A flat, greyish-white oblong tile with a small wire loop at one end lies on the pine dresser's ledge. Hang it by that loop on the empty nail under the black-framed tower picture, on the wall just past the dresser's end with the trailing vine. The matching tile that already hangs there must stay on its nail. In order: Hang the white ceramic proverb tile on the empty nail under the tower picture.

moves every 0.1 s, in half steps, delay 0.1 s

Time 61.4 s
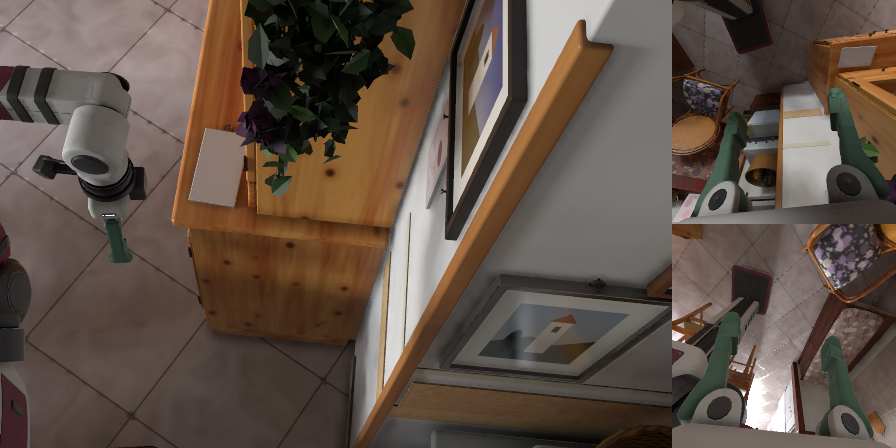C564 R458803237500600500506500400100e410747202 L449780381500600500494500600100e393738398

hold
R500506500 L500506500
R500518500e500518500 L500518500e500518500
R500534500e500536500 L500534500e500536500
R500546500e501544499 L500546500e500544503
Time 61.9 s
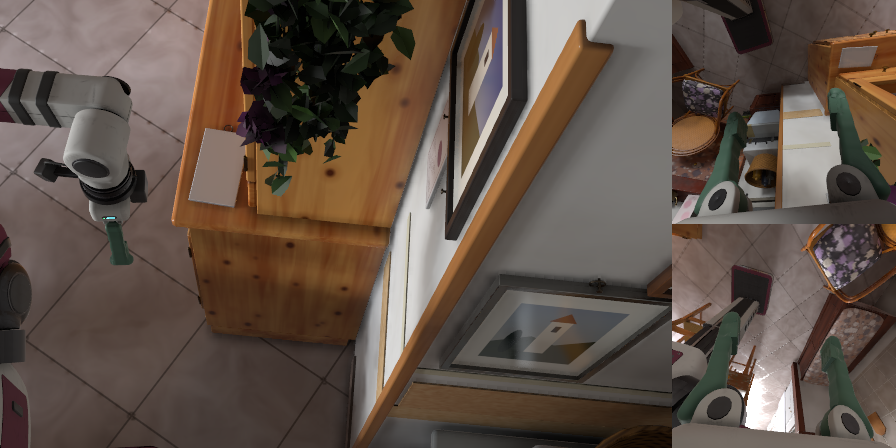C564 R458808237500600500506500400100e410751202 L449785381500600500494500600100e393742398

R500550500e503544497 L500548500e500544506
R500544500e501542499 L500544500e500542503
R500538500e500540500 L500540500e500540500
R500532500e497536503 L500534500e500538497
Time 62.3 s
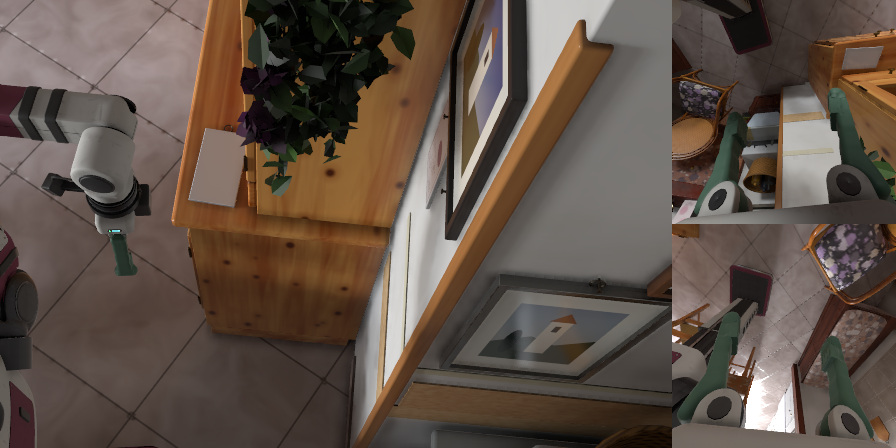C564 R458817237500600500506500400100e410758202 L449794381500600500494500600100e393749399

R500520500e496528504 L500520500e499528492
hold
hold
hold
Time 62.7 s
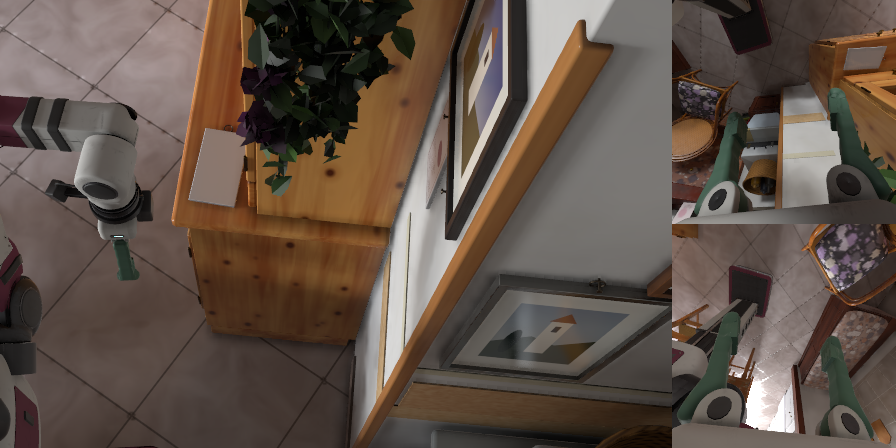C564 R458820237500600500506500400100e410764202 L449797381500600500494500600100e393755398

hold
hold
L507516519497484503500
L517534541493466507500
L525552562489450509500
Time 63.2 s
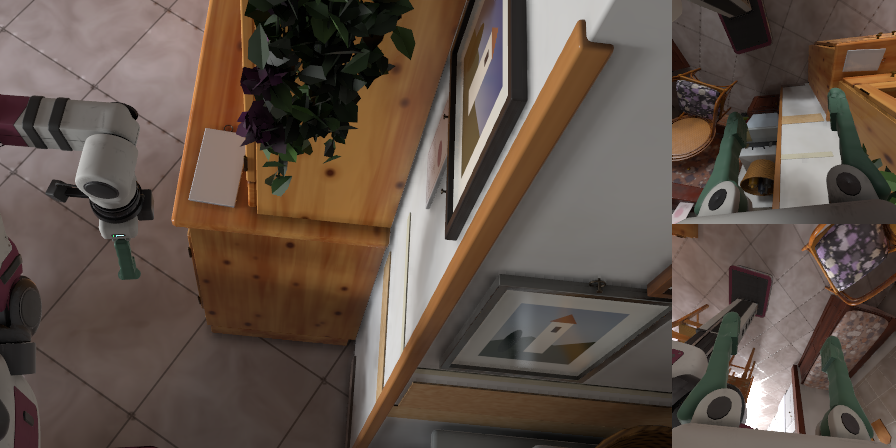C564 R458820237500600500506500400100e410764202 L450798382499600500489500599100e394756400

L533570577488436511494
L534582583488428511500
L530588577489426509485
L528592570491424508500
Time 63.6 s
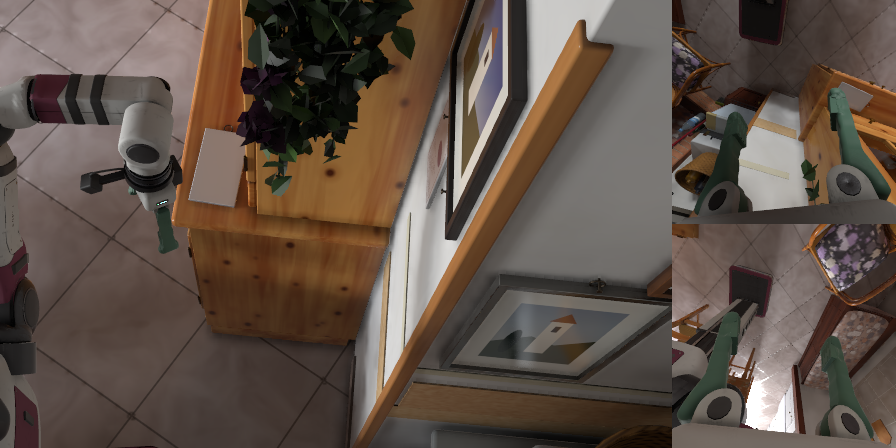C564 R459820238500600500506500400100e410764202 L456813398494599488446507584099e401769414

L525596568491424508482
L524598567492424506500
L527600566492422503487
L527600566490420502500
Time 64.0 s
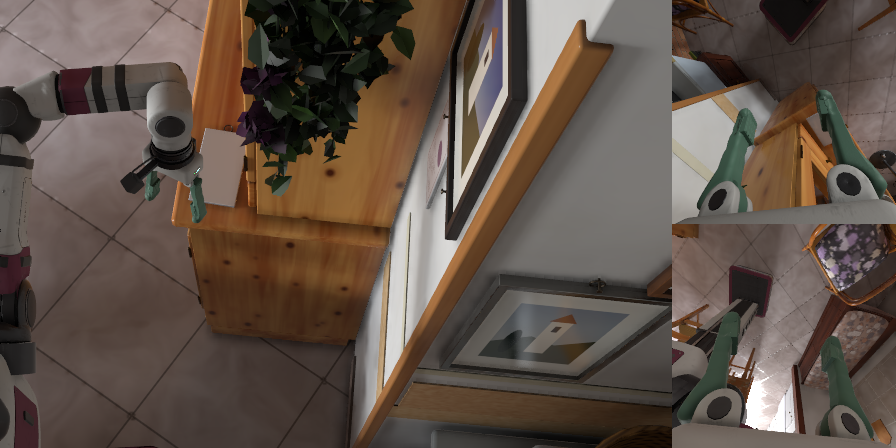C564 R458820237500600500506500400100e410764202 L462837415500597476406508532073e403792427

L524600569492420501486
L519600573493420499500
L516598576494418495488
L513594579495416493500
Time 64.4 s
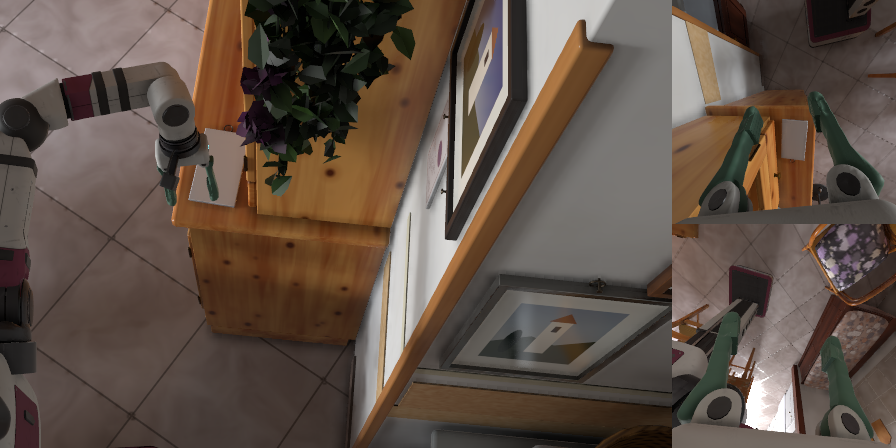C564 R458820238500600500506500400100e410764202 L466859431516595472404507471055e399807430

L511592582497416495500
L508592587497414492500
L506592590498414490500
L503588588499414489500
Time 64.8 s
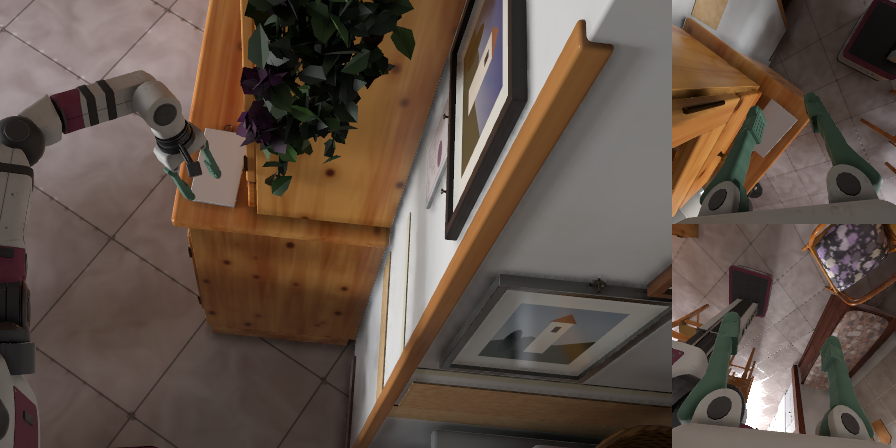C564 R458820237500600500506500400100e410764202 L467877446532593482435508424050e396819431

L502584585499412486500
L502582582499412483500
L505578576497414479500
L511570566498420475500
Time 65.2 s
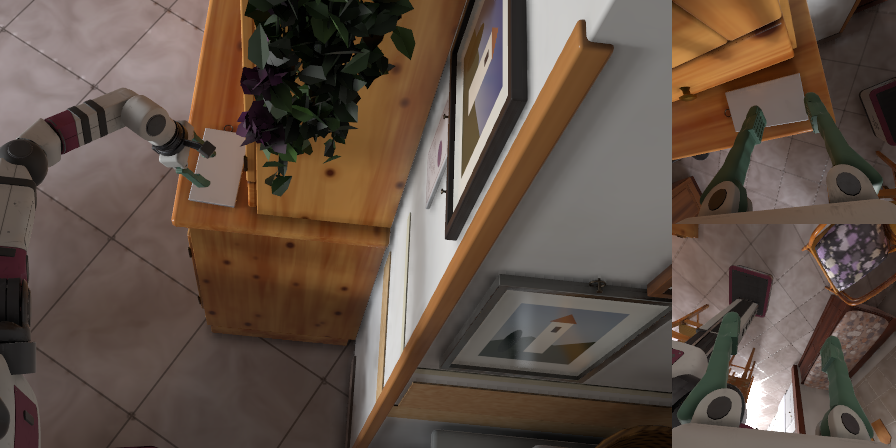C564 R458820238500600500506500400100e410764202 L467897465545589506496508400050e395835428

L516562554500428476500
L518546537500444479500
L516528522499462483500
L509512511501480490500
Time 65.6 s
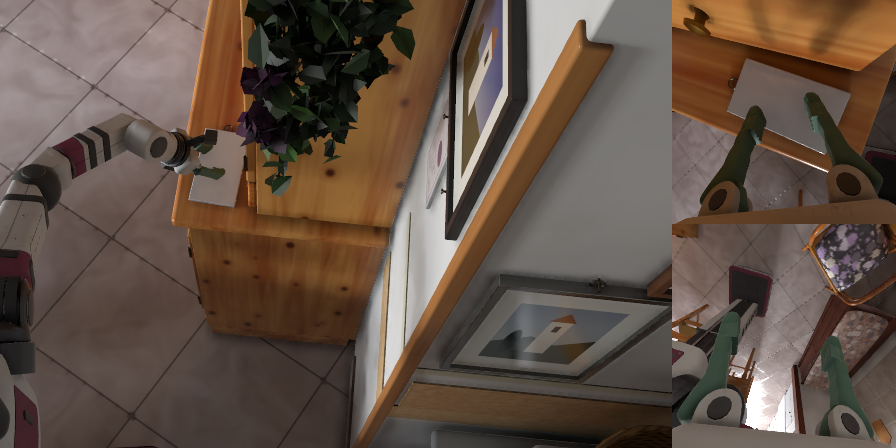C564 R458820238500600500506500400100e410764202 L469911476551581529547502412050e398847423

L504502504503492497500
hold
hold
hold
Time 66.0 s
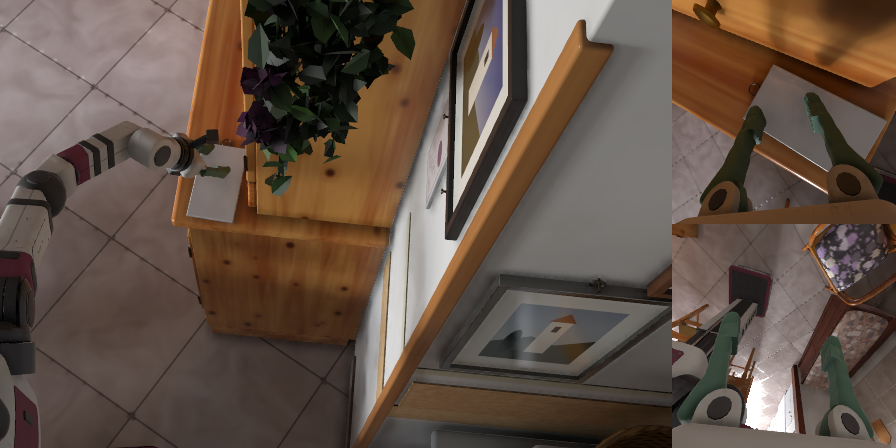C564 R458820237500600500506500400100e410764202 L471913477551579534556500417050e400849423

hold
L504504493
L506510484
L507516477
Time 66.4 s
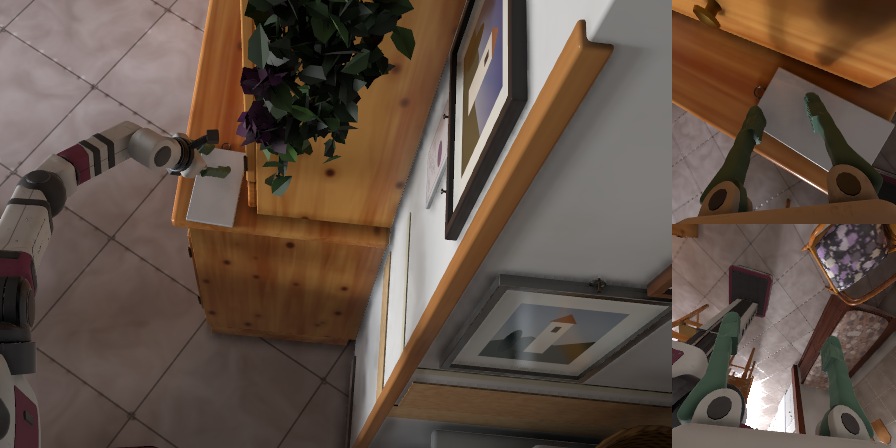C564 R458820238500600500506500400100e410764202 L471913477551579534556500417050e400849422

L507518474
L506516478
L505512486
L504506493
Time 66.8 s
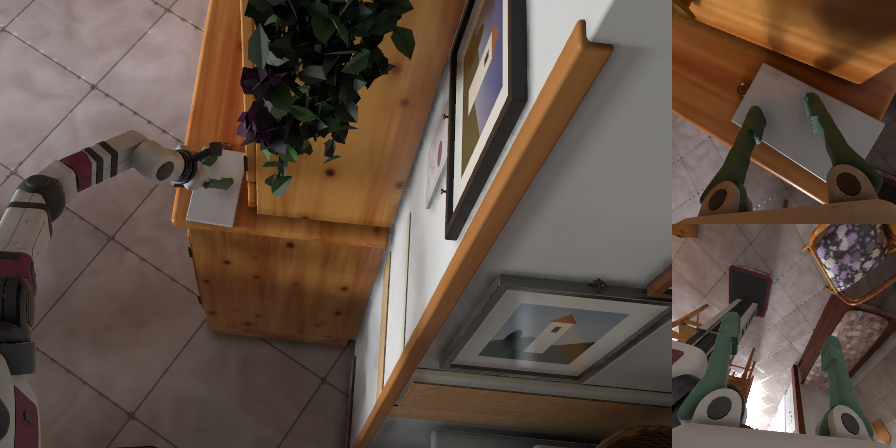C564 R458820237500600500506500400100e410764202 L473917472551579534556500417050e399852421

hold
hold
hold
L499502499
L500506500
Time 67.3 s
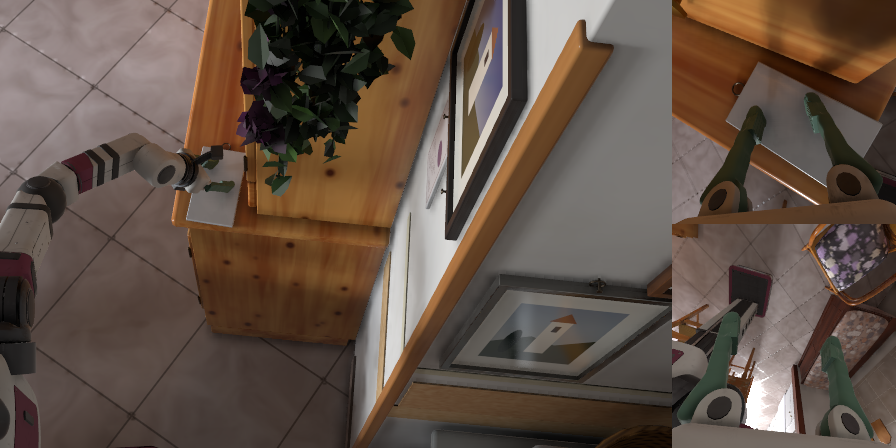C564 R458820237500600500506500400100e410764202 L473918471551579534556500417050e399852421

L500510500
L501512499
L500512500
L500500500
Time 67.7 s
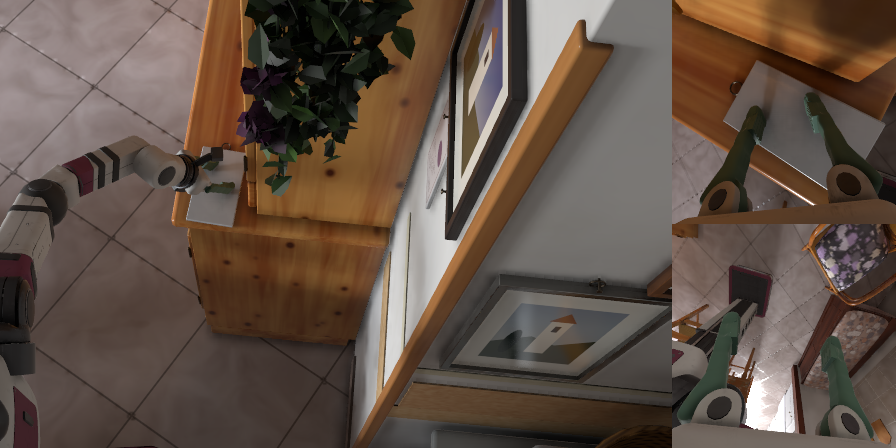C564 R458820237500600500506500400100e410764202 L473919471551578535556500417050e400853420

hold
hold
hold
hold
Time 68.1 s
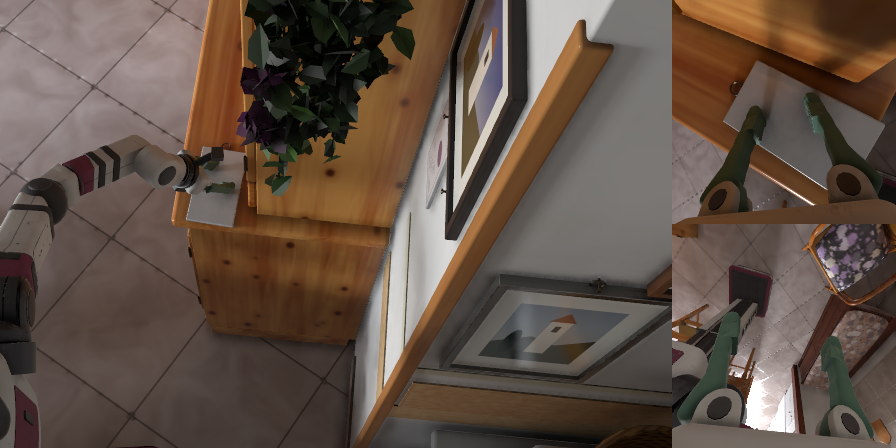C564 R458820238500600500506500400100e410764202 L473919471551579534556500417050e400853421

hold
L499506499
L499510499
L498510490
L497510479497500500500
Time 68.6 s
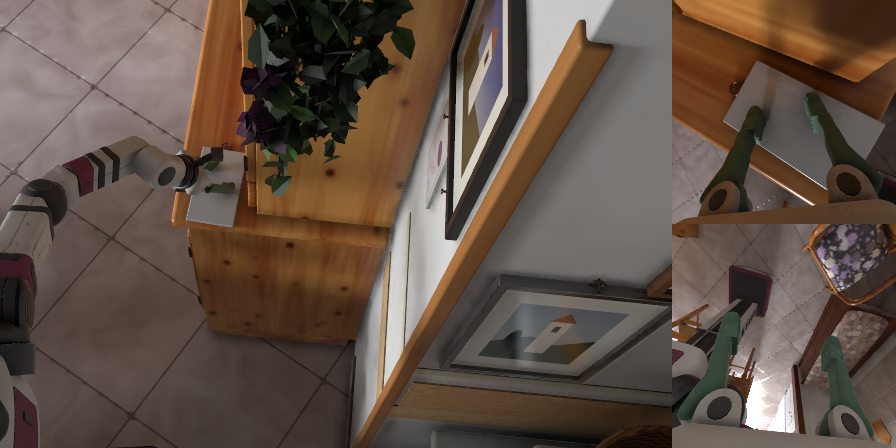C564 R458820237500600500506500400100e410764202 L473919471552578535556500417050e400853420

L495510466
L495510458
L494510452
L494510452
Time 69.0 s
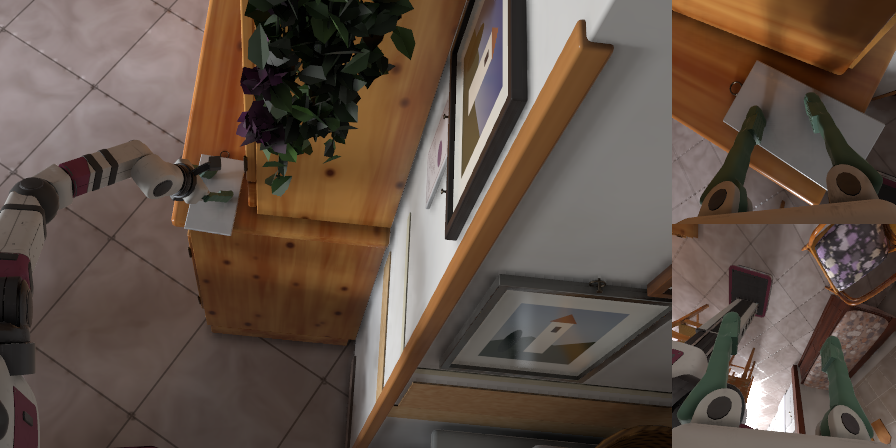C564 R458820237500600500506500400100e410764202 L472919465552578535556500417050e396852421

L496510459
L499506467
L503484479494500495500
L512456487493498483492
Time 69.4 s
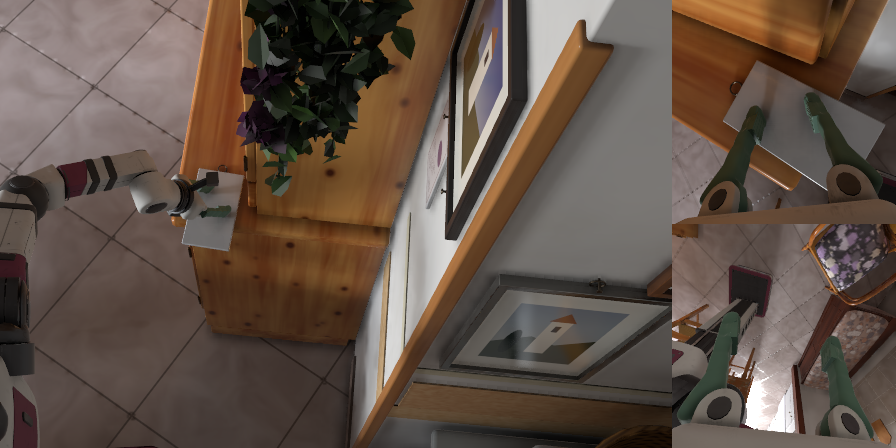C564 R458820237500600500506500400100e410764202 L472919457552578535556500417050e392851421

L524430479488494465494
L530420463480492447490
L528426453473492436500
L519440448468488434488
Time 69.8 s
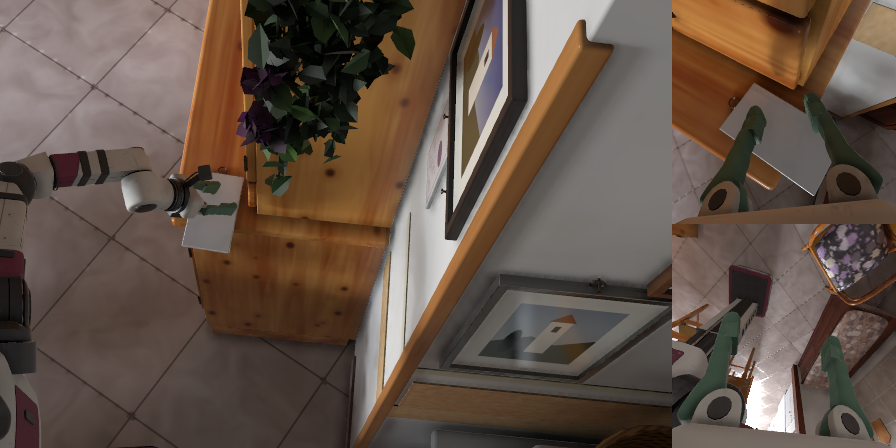C564 R458820238500600500506500400100e410764202 L477904450572563529555473421044e384843423

L505464446465482434500
L492488442465476434491
L479514436465470434500
L469532430466464438500
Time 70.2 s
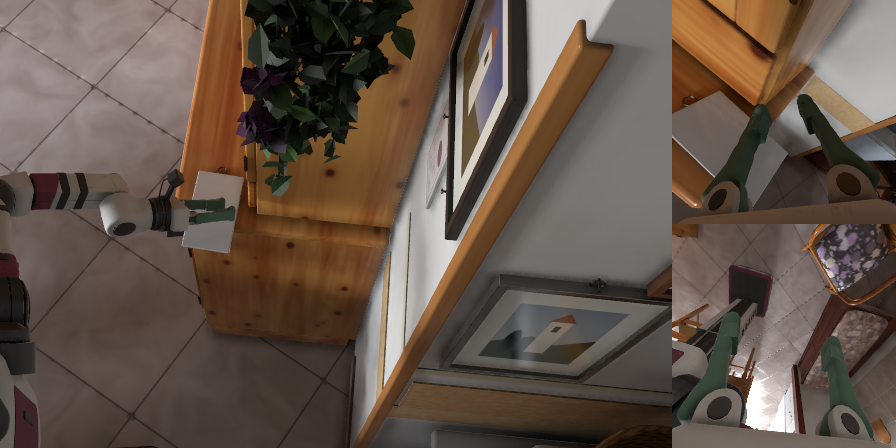C564 R458820238500600500506500400100e410764202 L478898439591529531542431441034e374858412

L464542423468456445500
L466548424469452451500
L470552444469448457500
L474554466468446461500
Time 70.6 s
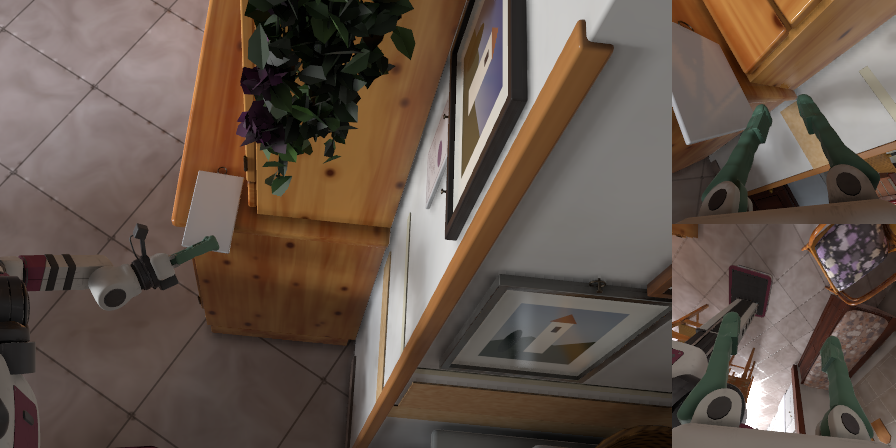C564 R458820238500600500506500400100e410764202 L471907424584505554525408469034e373875389

L476556494471448466500
L476554519476452473500
L478542531483460480500
L484528534489470488500
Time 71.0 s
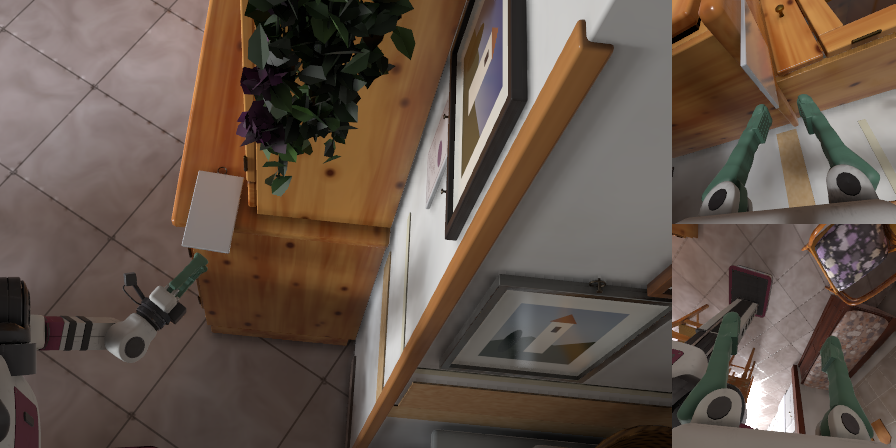C564 R458820237500600500506500400100e410764202 L465918422558499581506400495034e385885371

L491514522494484495500
hold
hold
hold
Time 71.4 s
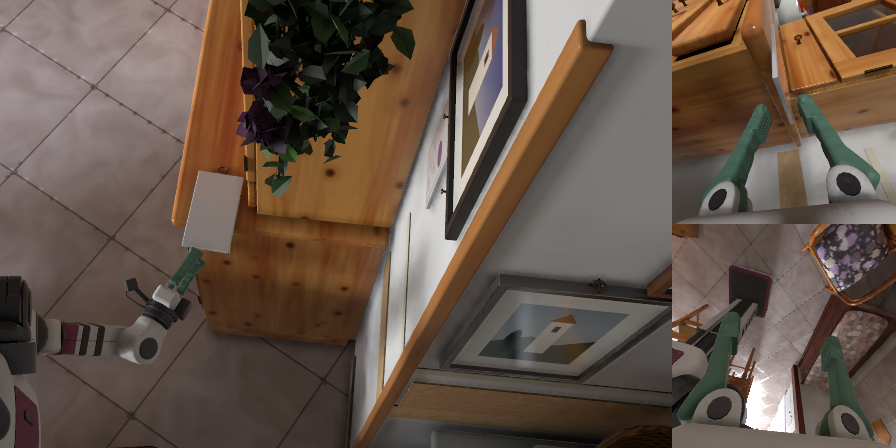C564 R458820238500600500506500400100e410764202 L463922426546500589500400500034e391886371

L507500514500500500497
L514500526500500500489
L521500534
L522502538500500500484
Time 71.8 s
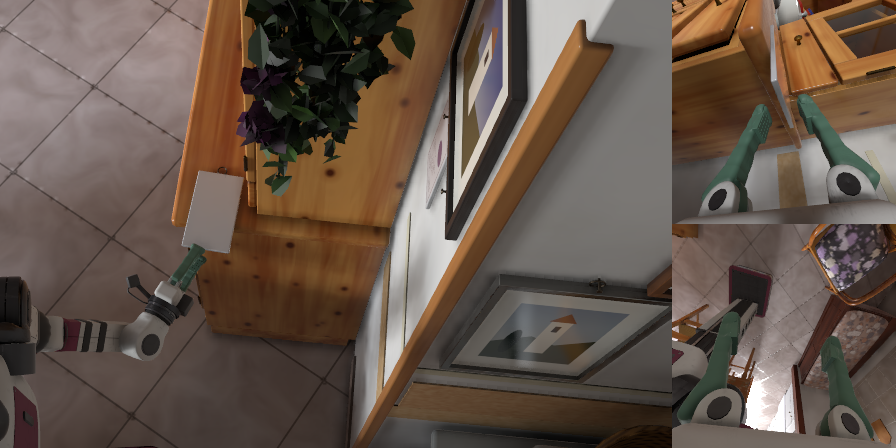C564 R458820237500600500506500400100e410764202 L464922429546500589500400500034e392886373

L519500533
L513500525
L506500511
hold
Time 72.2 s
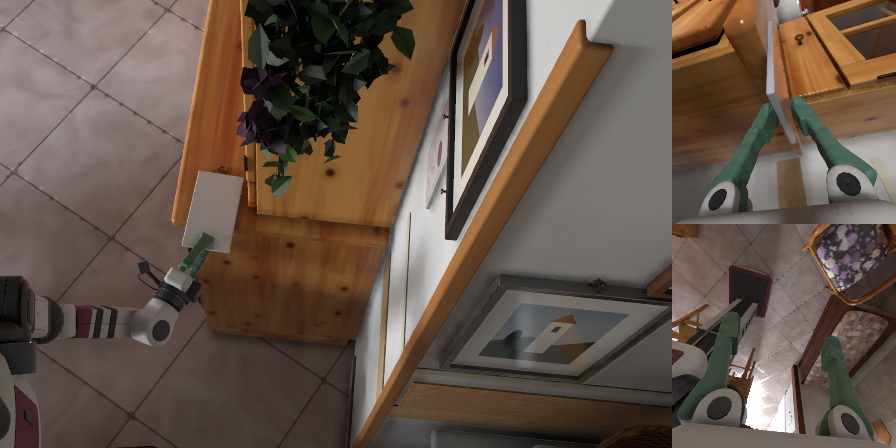C564 R458820238500600500506500400100e410764202 L468922436546500589499400500018e398885377

L500500500
L500500500500500500482
hold
hold
hold
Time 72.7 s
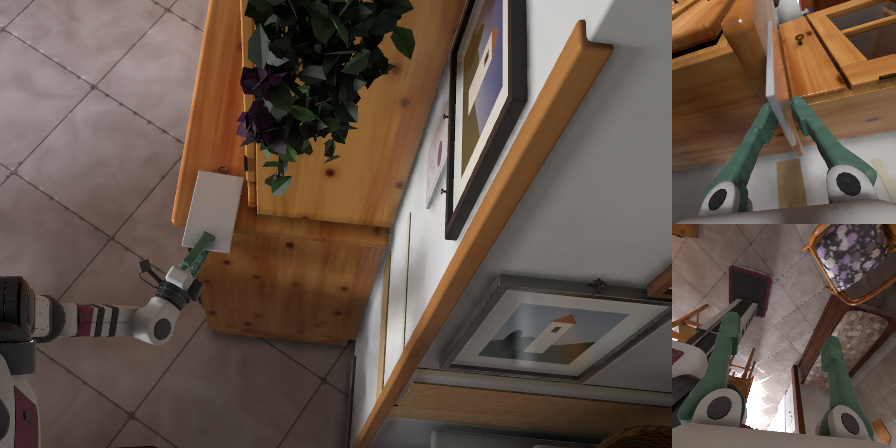C564 R458820237500600500506500400100e410764202 L469922436546500589500400500018e398885378

hold
hold
hold
hold
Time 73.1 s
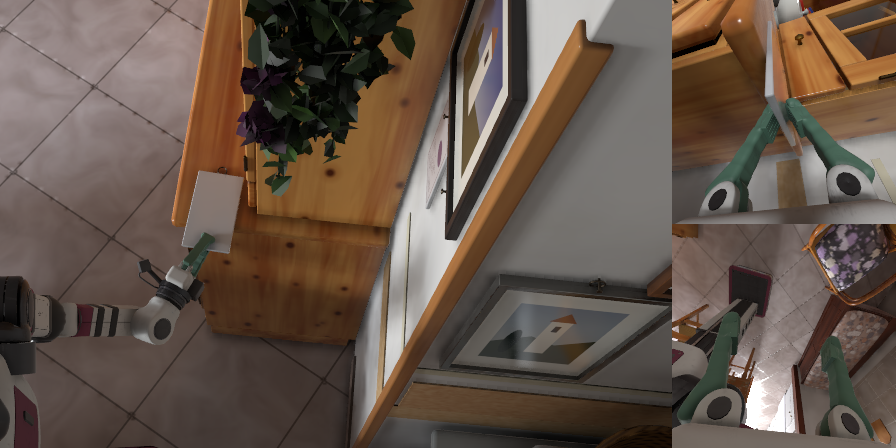C564 R458820237500600500506500400100e410764202 L469922436546500589499400500006e398885378

hold
hold
L497478492507500501500
L493452483519498503500
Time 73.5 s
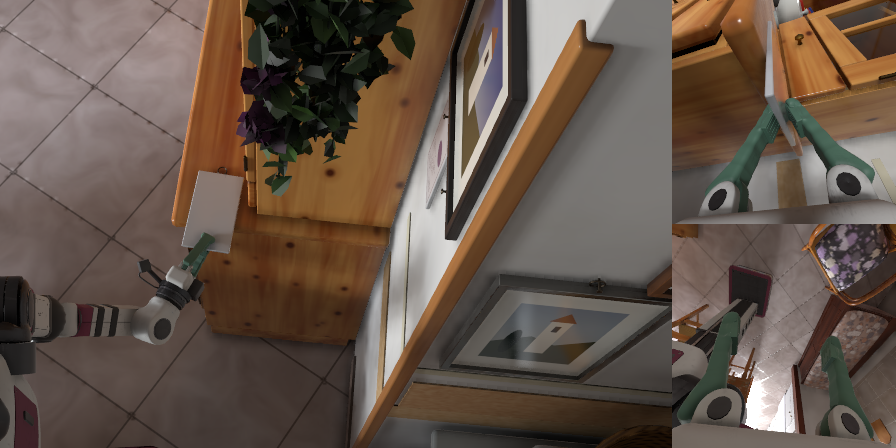C564 R458820237500600500506500400100e410764202 L469922436546500589500400500006e398885378

L487426475534492506500
L481414467546486511500
L475418462551478518500
L475430459552472522500
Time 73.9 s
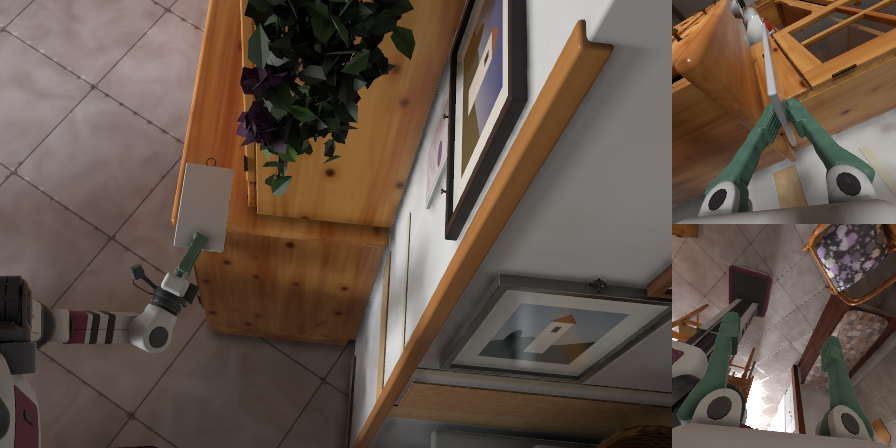C564 R458820237500600500506500400100e410764202 L464904429538476589512406470006e393886373

L476444455550466525500
L480452450548464527500
L489456443547462528500
L500454433546462527500
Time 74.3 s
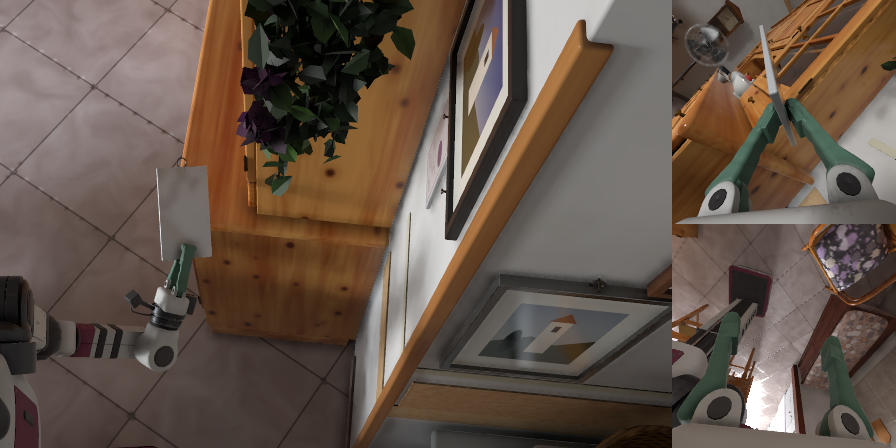C564 R458820238500600500506500400100e410764202 L460894419524453585538424448006e397887370

L521444428544462528500
L544436426544466528500
L562430432540472524500
L574428440537478522500
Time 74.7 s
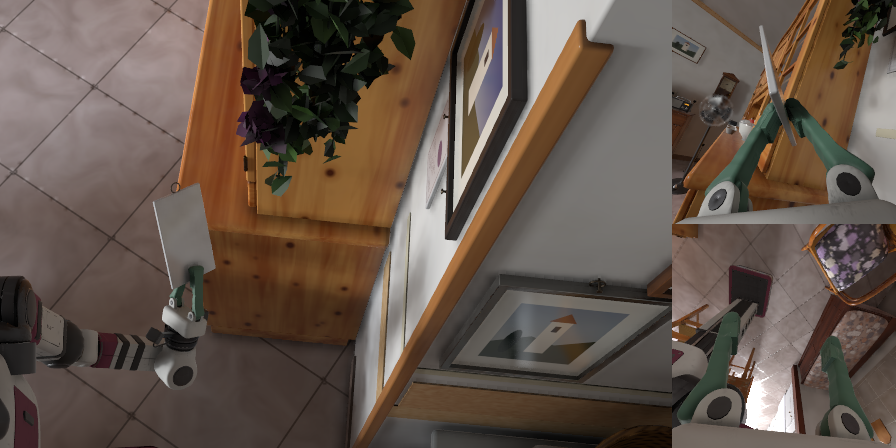C564 R458820237500600500506500400100e410764202 L467882404515431571567454442006e407887367

L580426448534484519500
L581426454531488516500
L580422458529490515500
L580420458529490515500
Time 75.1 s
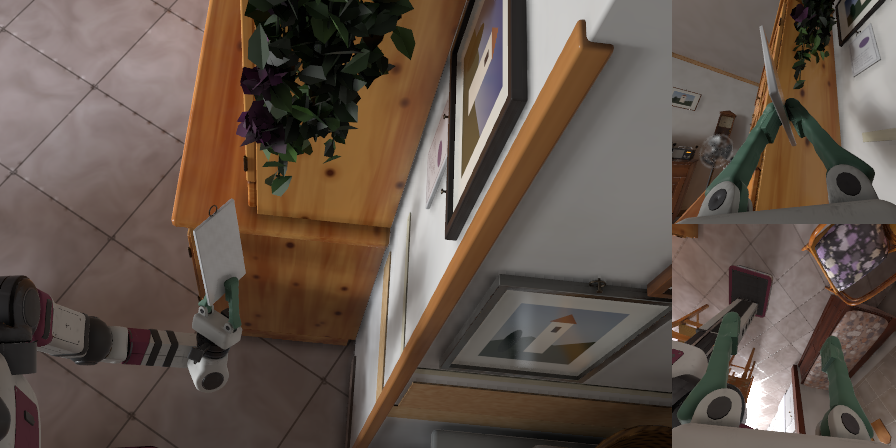C564 R458820238500600500506500400100e410764202 L486863392517417553580481443006e422884368

L580418461529488515500
L580418464529486515500
L579416468526484515500
L578412472524480516500
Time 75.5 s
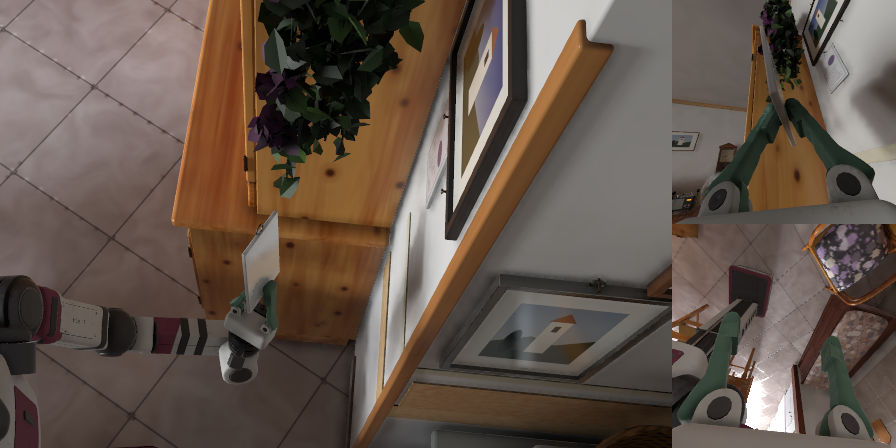C564 R458820237500600500506500400100e410764202 L501848385521410539586499450006e431880371

L574410480522478514500
L571408486519476514500
L572406491515476516500
L571404498512476516500
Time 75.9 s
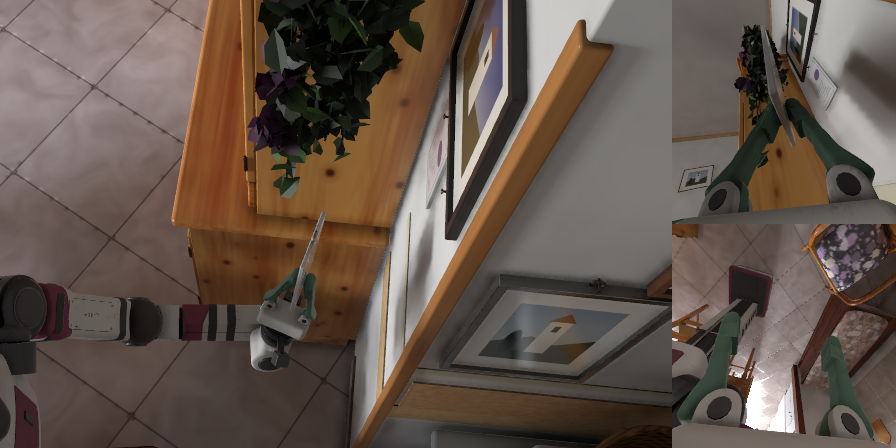C564 R458820237500600500506500400100e410764202 L517828381525408529593515467006e443873374

L567404506508476518500
L564404512505478518500
L558408516503480518500
L552414519501484517500
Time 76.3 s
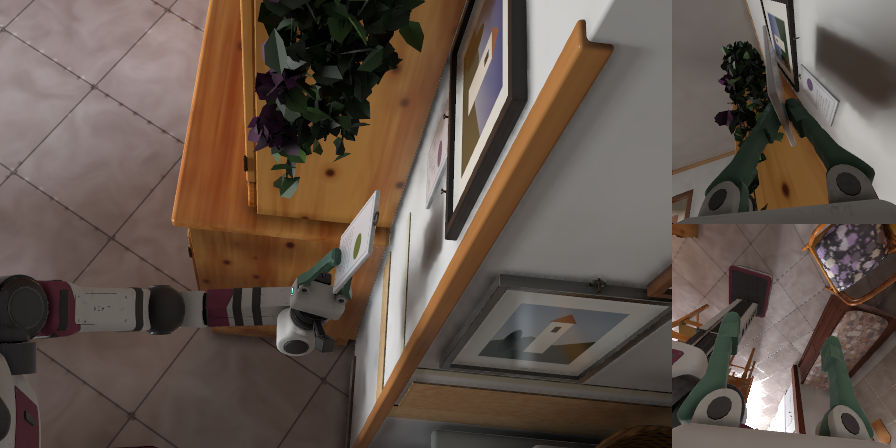C564 R459820237500600500506500400100e410764202 L531808383531409529595528486006e454863376

L539432516499490513500
L528452511499494510500
L515474508
L504490504499500501500
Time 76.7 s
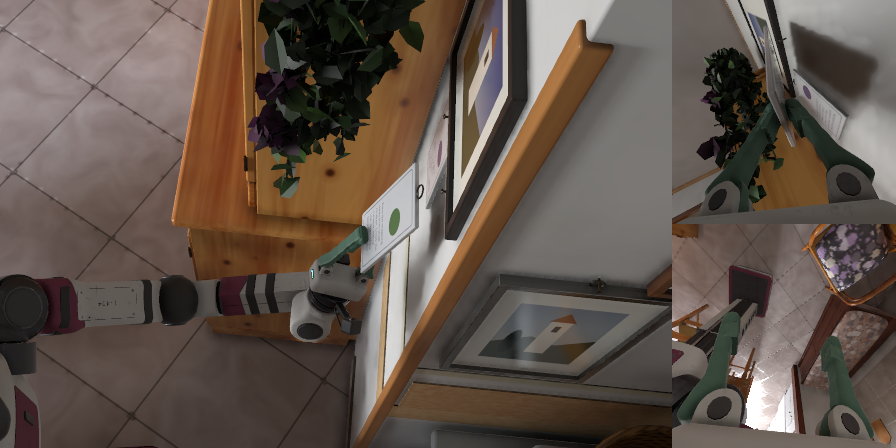C564 R459820237500600500506500400100e410764202 L539795386537412531593537493006e461854378

L500498500
hold
hold
hold
L500494497
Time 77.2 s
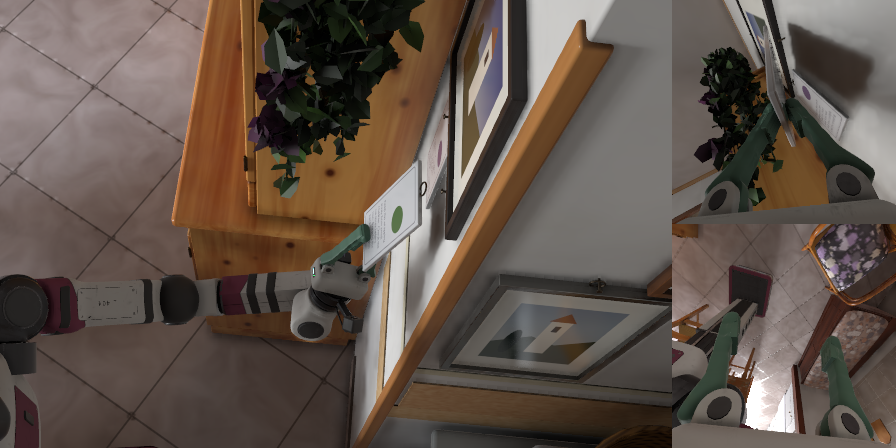C564 R459820237500600500506500400100e410764202 L539795386537413532593537493006e461854378

L504488493
L508482488
L509478487
L512482489
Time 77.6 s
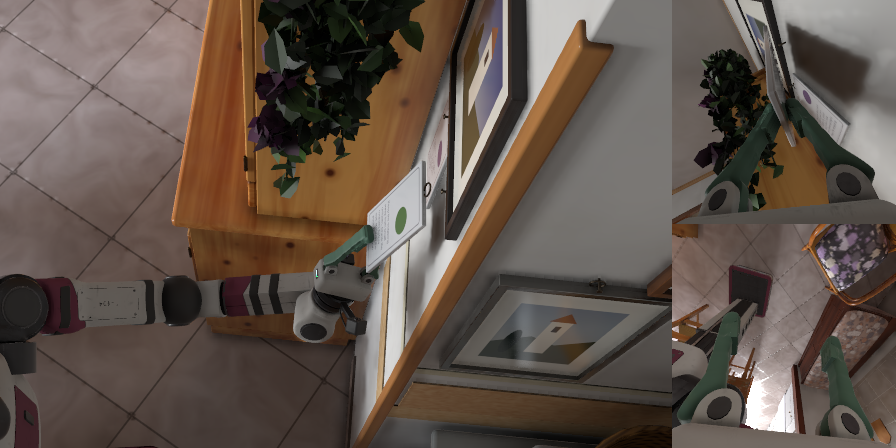C564 R458820238500600500506500400100e410764202 L540792384537413532593537493006e462853377

L515488492
L514494496
L511496502
L510500504
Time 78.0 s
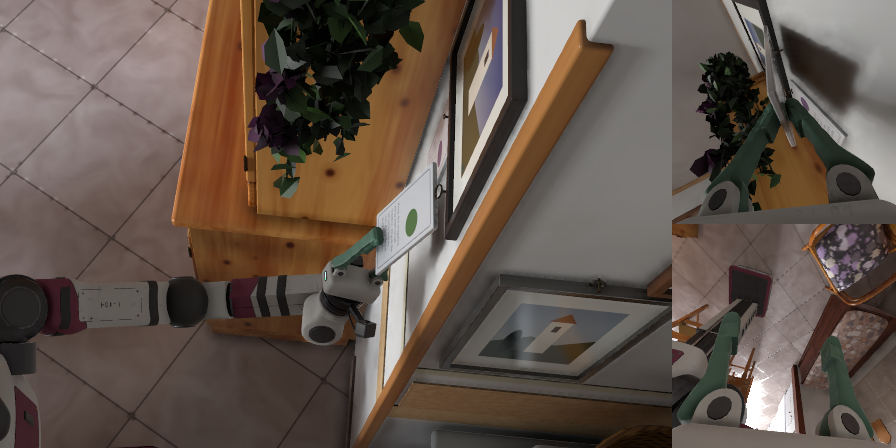C564 R459820237500600500506500400100e410764202 L544790383537413532593537493006e465849375

L510500504
L510498504
L510498501
L511500499
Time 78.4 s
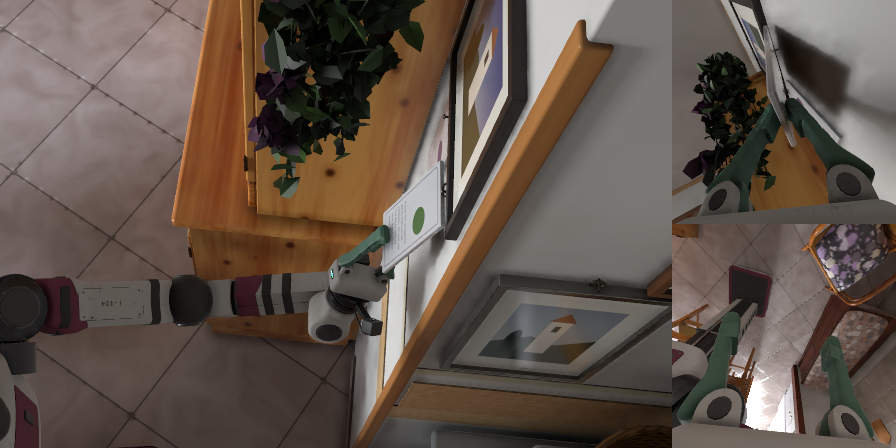C564 R459820238500600500506500400100e410764202 L546790384537413532593536493006e467846375

L511502496
L507504495
L503508497
L501506499500500503500
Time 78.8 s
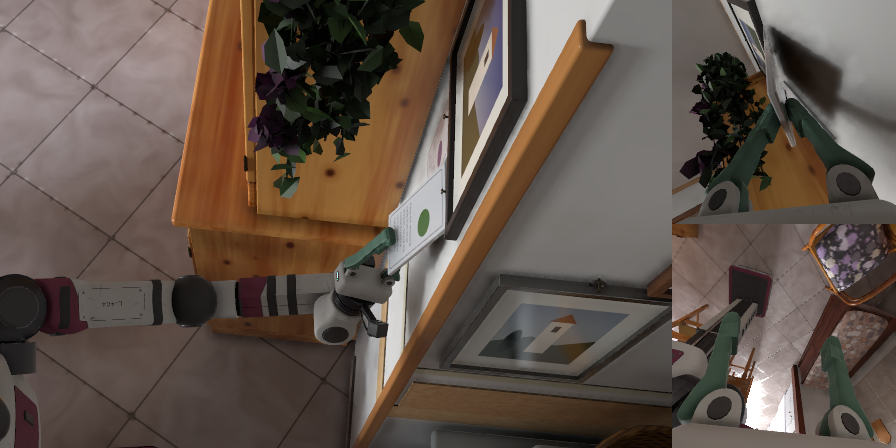C564 R458820238500600500506500400100e410764202 L548791383536412532593536493006e469843373

hold
hold
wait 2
L503500500
hold
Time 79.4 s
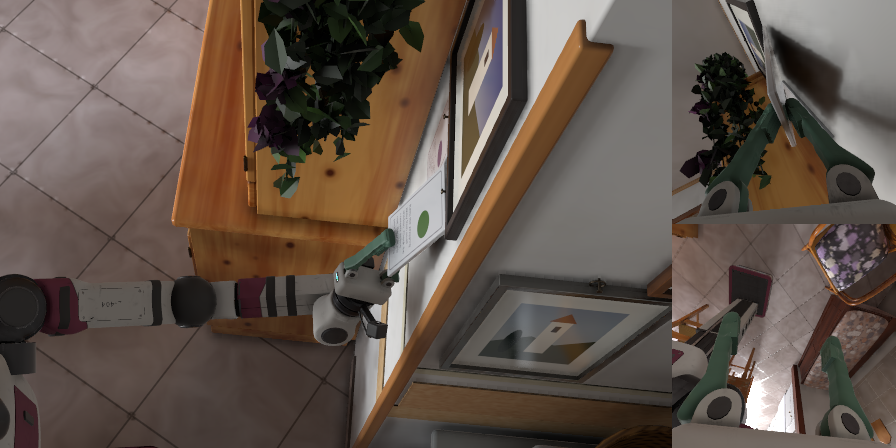C564 R458820237500600500506500400100e410764202 L548792383537413532593537493006e468843373

hold
L503500500500500500516
hold
L500500500
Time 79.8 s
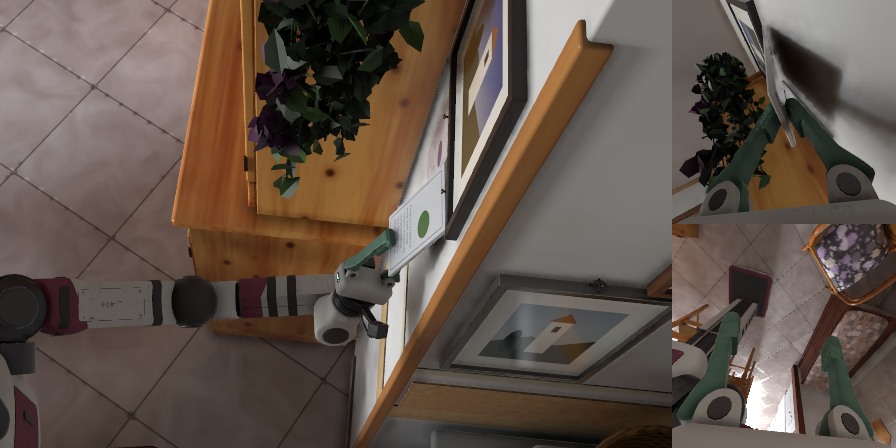C564 R458820237500600500506500400100e410764202 L548792383536413532593536493006e469843373

L500500500
hold
hold
L500498500500500500510
